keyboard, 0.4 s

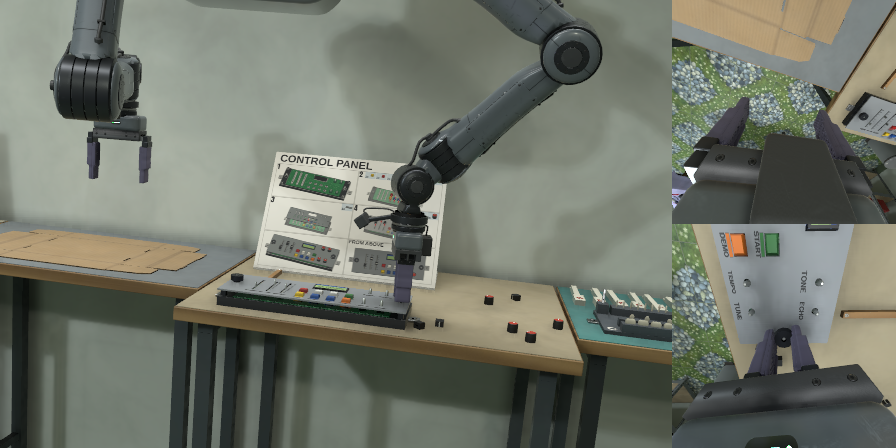R 153 350 1380, 0 100 0, 2 0 100, 23. L -432 186 1533, 0 100 0, 100 0 -7, 94. Base. Camera 401, 1 16 99, 100 -8 0

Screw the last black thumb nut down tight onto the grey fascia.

R> d1 e36 x23
